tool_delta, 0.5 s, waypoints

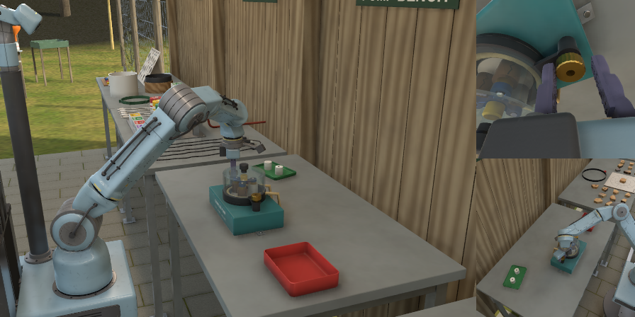R -24 558 1506, 0 100 0, -3 0 100, 36. Base. Camera 671, 0 32 95, 100 1 0

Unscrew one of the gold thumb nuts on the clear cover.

R513505500500500605500
